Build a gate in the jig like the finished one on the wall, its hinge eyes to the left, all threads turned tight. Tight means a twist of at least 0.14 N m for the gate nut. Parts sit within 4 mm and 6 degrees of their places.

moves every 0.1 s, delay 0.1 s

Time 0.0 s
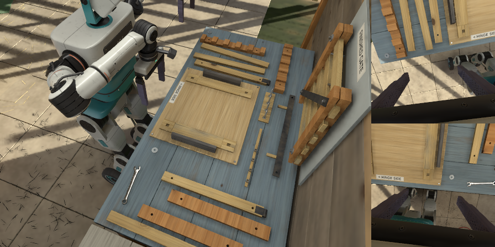C555 R469689420500600500459500409128e421634363 L501691556500600500459500409128e448644605

hold
L500500499
L500502496499500501500
L500505492497499501500
L500507486494497502500e503502500
L499509479492496504500e505500499
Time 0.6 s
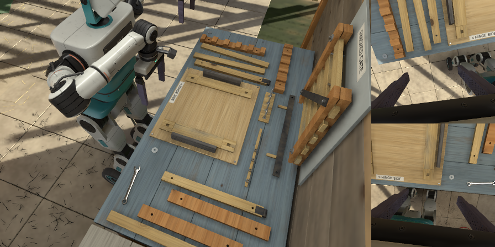C555 R469689420500600500459500409128e421634363 L502692555499600498460498408128e449645605

L499511474490495505500e507501499
L499513468488494506500e509503499
L497514463487492508500e510504499
L495513458485490510500e511505499
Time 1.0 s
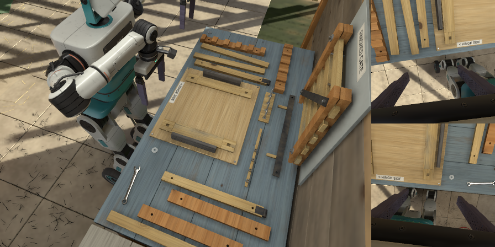C555 R469689420500600500459500409128e421634363 L501697543492598483468481407128e452646605

L495511454483487512500e511506499
L495510451482484515500e512508499
L495508448481482518500e514510498
L496504446481479521500e514510498
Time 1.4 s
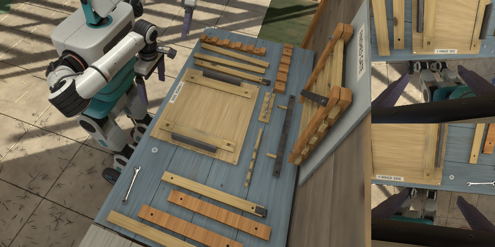C555 R468689420500600500459500409128e421634363 L499702523480588457492455411128e458649604

L500501447482475525500e513510498
L505500449482472528500e512512498
L512499452483470531500e512514498
L520497457484468534500
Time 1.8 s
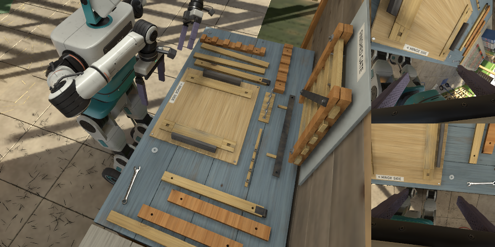C555 R468689420500600500459500409128e421634363 L498703500474563427543440433128e464654603

L530496464485466535500
L540494471486464536500
L549494480486462536500
L557495490486462536500
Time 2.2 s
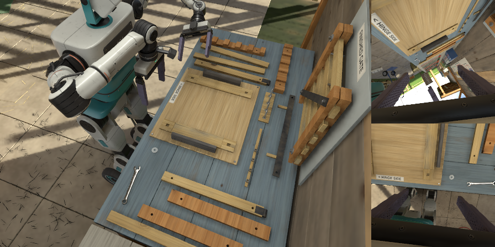C555 R469689420500600500459500409128e421634363 L511702483492533406593468481128e469662603

L562499500487462537500
L562505509486461540500
L556509515485462544500
L545509517482466547500
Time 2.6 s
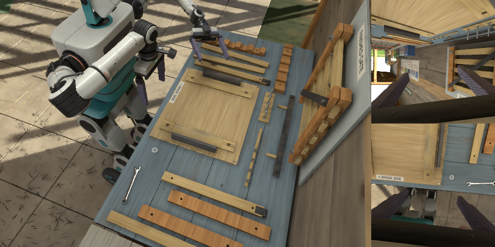C555 R469689420500600500459500409128e421634363 L536702483533520408589527538128e470667602

L535506516479469547500
L526504512477472547500
L517503509475475547500
L511504506474475548500
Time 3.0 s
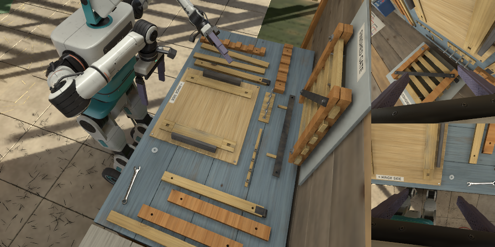C555 R469689420500600500459500409128e421634363 L552705489557528423522585548128e471670602

L507504504475475548500e508508496
Re500498500 L504505503478476545500e509505495
L501508505483476542500e510506495
L498514511488475539500e510505494
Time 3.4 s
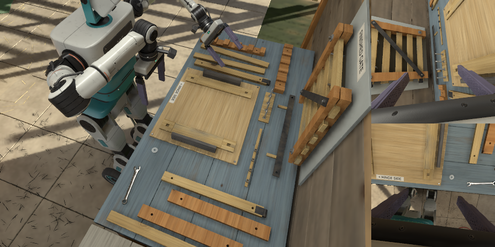C555 R469689420500600500459500409128e421634363 L555707492559544432445583507128e474673600

L494521518494475537500e510502494
L490526524499475534500e508500496
L487527529502475531500e507499496
L483526531504476529500e506498497
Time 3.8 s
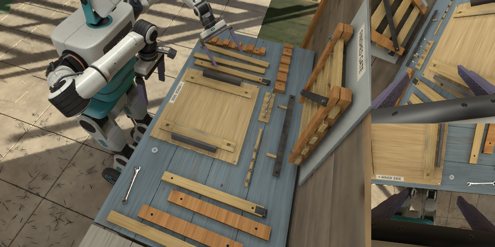C555 R469689420500600500459500409128e421634363 L553716499550568447413540470128e478674598

L480523530505477527500e506498497
L479518530506478524500e506498496
L478513529507479521500e506498496
L478510528508480519500e506498496
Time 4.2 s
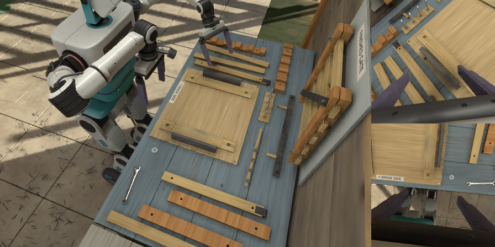C555 R469689420500600500459500409128e421634363 L544726512533589467420507440128e480673596

L478506525508482516500e505497497
L479503523508484514500e504497498
L481501521508485512500e505497497
L484500518507487511500e504499497
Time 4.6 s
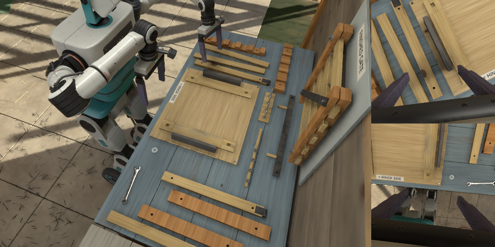C555 R469689420500600500459500409128e421634363 L535729524516598485440498420128e482672595

L486499515506490509500e504498498
L488498513506492507500
L491497510505493505500
L494498507503495503500
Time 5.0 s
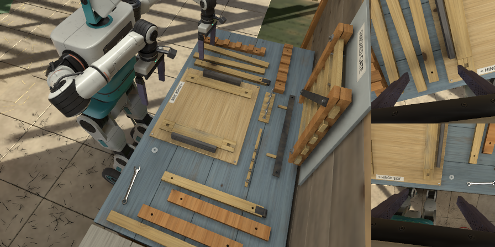C555 R469689420500600500459500409128e421634363 L528728531503600497455499411128e483671594

L496499505502497502500
hold
hold
hold
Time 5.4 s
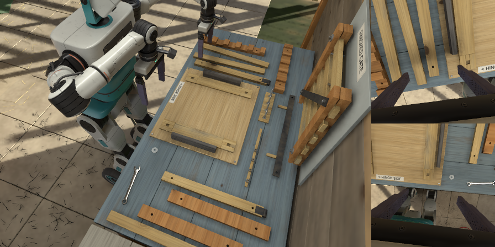C555 R469689420500600500459500409128e421634363 L526728533500600500460500408128e483671594

R500500501
R500501504502500500500
R499502508505500500500
R498503512507501501500
R497503518510502501500
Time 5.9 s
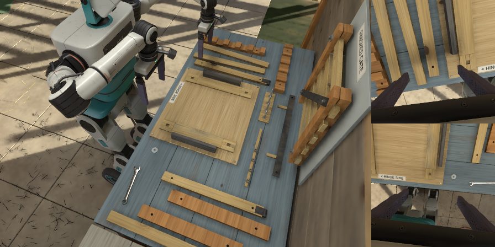C555 R468690422500600504459503409128e421635363 L526728533500600500460500409128e483671594

R497502524513502502500e497506495
R496501528515502502500e496506495
R496498531518503502500e496509493
R496495535521505503500e496512492
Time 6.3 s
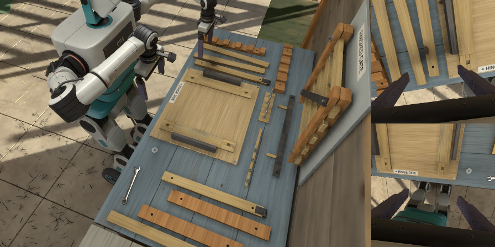C555 R467691432498597522456519412128e420638361 L526728533500600500459500409128e483671594

R497491538523506504500e496513492
R498485540525508504500e494514491
R499478539527509505500e492515490
R502472537529511506500e492518490
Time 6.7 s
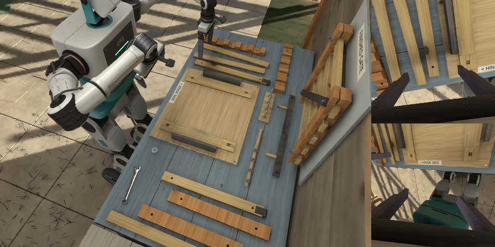C555 R466687449497584554447544428128e418643357 L526728533500600500459500409128e483671594

R508465533530514508500e491518490
R513460528531516509500e490519490
R518456520532518510500e488520490
R525454509533520512500e486520490
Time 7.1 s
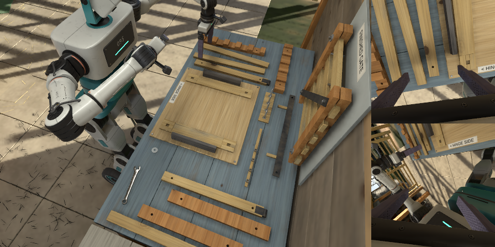C555 R469672464504552586429562466128e415650353 L526728533500600500459500409128e483671594

R533454497533522514500e486521491
R539458486532524515500e485519492
R544465473531526517500e484519493
R548475460531527519500e482519493
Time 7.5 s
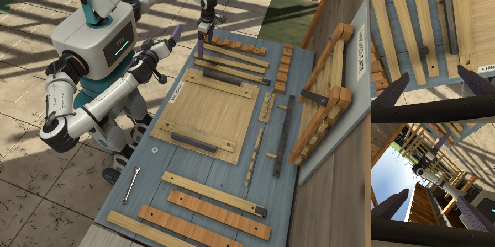C555 R483652463529509595415548522128e408658349 L526728533500600500459500409128e483671594

R550487448530528521500
R549503438528530524500
R546518429526531526500
R541532421525532527500e482513497
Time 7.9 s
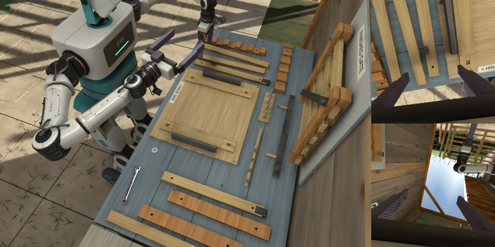C555 R502645445563487576424506565128e400666346 L526728533500600500459500409128e483671594

R536545412526533529500
R529555403528535531500
R521559395530537531500e489505499
R509562391532539531500
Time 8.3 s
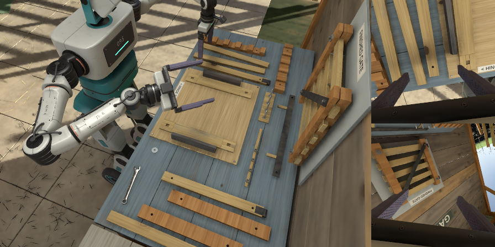C555 R520665402597505525481445581128e392670345 L526728533500600500459500409128e483671594

R495564391535542530500
R482562395537545527500
R473556406537545522500
R469546422534544517500e510497500
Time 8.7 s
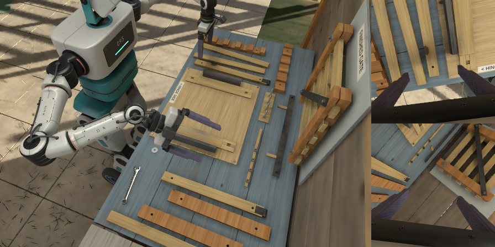C555 R519693355585548480552420530128e390671345 L526728533500600500459500409128e483671594

R467538436530542513500e511494500
R465531448527541511500e511495500
R463527460525539510500e511498501
R462524471522536509500e510497501 Le500501500
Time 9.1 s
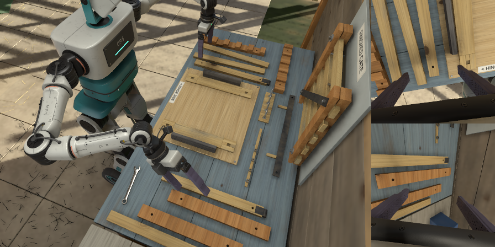C555 R504712325552578466562438453128e394670345 L526728533500600500459500409128e483671594

R463520479520534509500e509496502
R465515486518531508500
R468512492517528507500
R471509496515526507500
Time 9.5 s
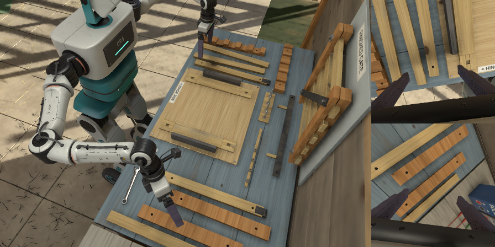C555 R487721315524594474532467411128e398669346 L526728533500600500459500409128e483671594

R475506499513523507500
R479504501511520506500e505495502
R482502502510517505500 Le501497501
R485500502508514505500
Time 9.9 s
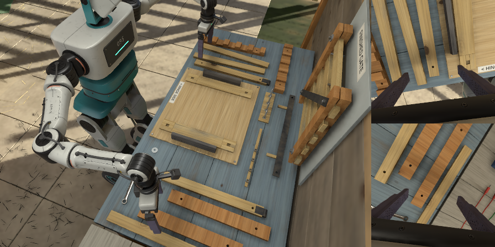C555 R475724315508599489499489401128e400668346 L526728533500600500459500409128e483672594

R488501502506511504500
R492501502504508503500
R494500502503505502500
hold
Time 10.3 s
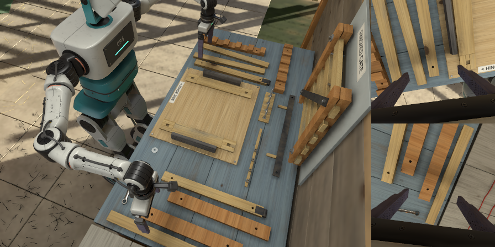C555 R470724316501600498481499402128e401667347 L526728533500600500459500409128e483671594

hold
R500500500500500500500
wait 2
B500500501
B500500506
B500500515
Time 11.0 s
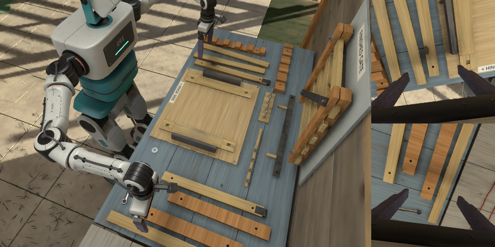C555 R470724316500600500480500402128e402667347 L526728533500600500460500408128e483671594

B500500524
L500500501 B500500532
R501500500 B500500539
B500500546
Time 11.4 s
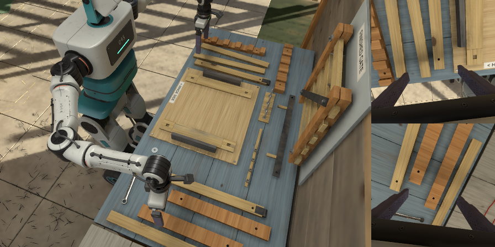C555 R483724323500600500488500401128e411667347 L521728544500600500467500405128e475671600

R501500501 B500500553
L499500501 B500500560
B500500565
B500500570
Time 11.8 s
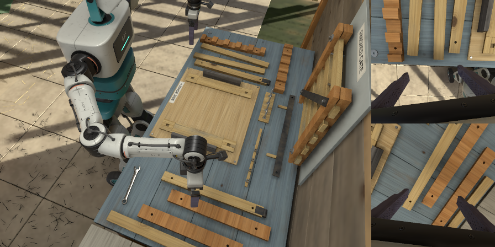C555 R510724340500600500505500400128e433667351 L509728564500600500484500401128e455671610

B500500573
B500500576
R501499500 B500500578
B500500580
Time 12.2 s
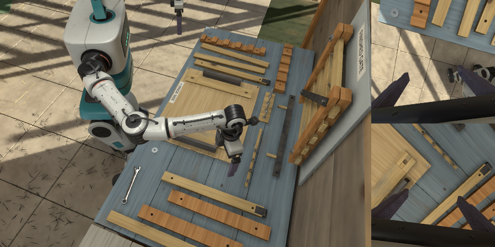C555 R540724369500600500528500404128e462667362 L487728587500600500507500400128e425671620

R500500501 B500500580
B500500579
B500500577
B500500575
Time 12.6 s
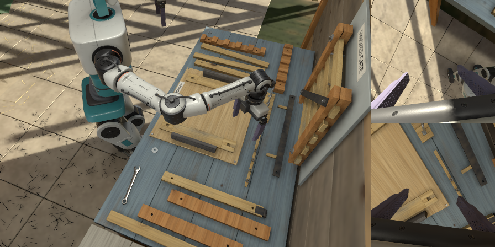C555 R564724407500600500551500414128e490667381 L459728605500600500532500405128e390671622

B500500572
B500500567
R500500499 B500500561
B500500556
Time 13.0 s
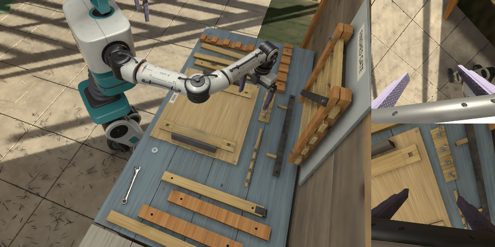C555 R576724445500600500568500427128e511667404 L431728615500600500551500414128e359671616

B500500550
B500500543
R500500499 L501500500 B500500535
B500500526
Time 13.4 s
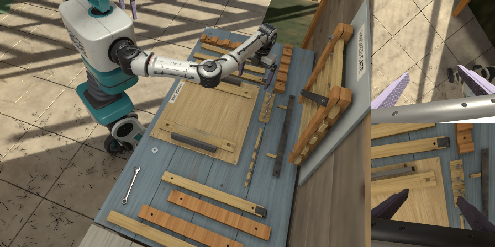C555 R580724468500600500577500437128e522667422 L413728618500600500562500422128e339671608

B500500518
R500500499 B500500510
R500500498 L501500500 B503500500
B514500484
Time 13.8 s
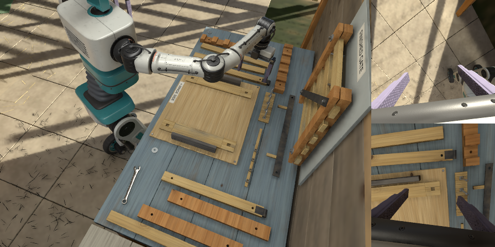C555 R580724479500600500581500442128e525667430 L405728619500600500567500426128e332671604

R501501500 B530499467
R503502500 L503501501 B544498453
R502502500500501501500 B551498446
R500501499 L502500500 B551498445
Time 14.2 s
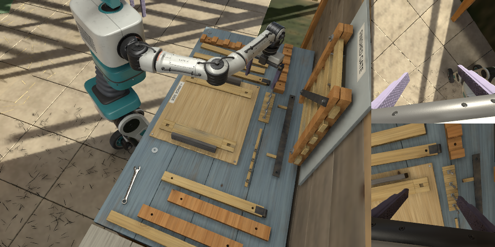C555 R590724468500600500574500433128e529667425 L432728627500600500558500419128e352671617

B545498451
B534498463
R500499500 B519499480
L497499499
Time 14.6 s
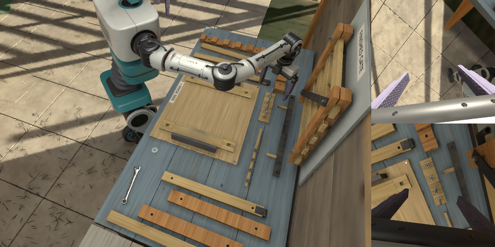C555 R601724453500600500563500423128e534667419 L466728632499600500547500412128e389671636

R498498502 L496499500
hold
hold
hold
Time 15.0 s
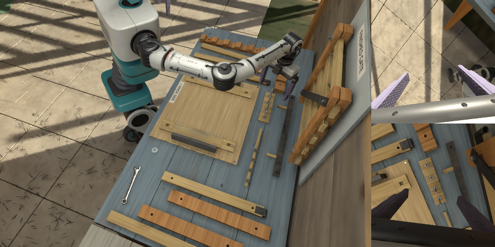C555 R601724453500600500564500423128e535667419 L465727632500600500547500412128e391671636

hold
hold
R500507497500500500460
R499514493500501500460
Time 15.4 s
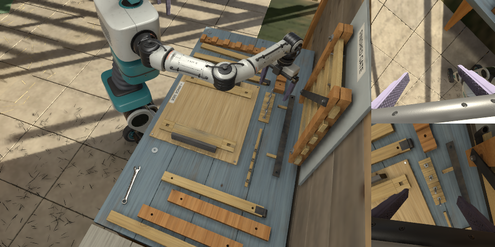C555 R601724453500600500563500423128e535667419 L465727632500600500547500412128e391671636

R499517491500501500460
R500515492500501500500
R500509496500501500460
R500502499500500500460
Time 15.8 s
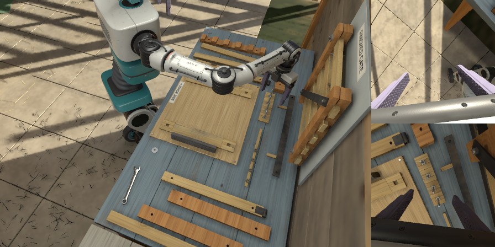C555 R601731450500600500562500422092e534670417 L465727632500600500547500412128e391671636

R499500500500500500460
R500500500500500500465
hold
hold
